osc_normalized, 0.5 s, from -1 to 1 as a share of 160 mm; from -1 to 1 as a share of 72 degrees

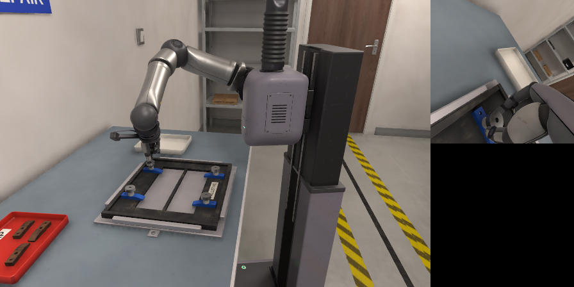R 418 -8 44, 0 1 -100, -3 -100 -1, 11, tips 11 22 104, 13 53 105, 5 38 52, -8 36 47. Base. Camera 289 825 458, -8 -91 -40, -100 9 0

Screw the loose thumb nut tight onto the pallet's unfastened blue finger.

[-0.004, 0.001, -0.002, -0.001, 0.003, -0.811, 1.00, 0.006, 0.002, -0.006, 0.000, 0.000, 0.000, 0.000, 0.000, 0.000, 0.000, 0.006, 0.001, 0.000, 0.000, 0.000]
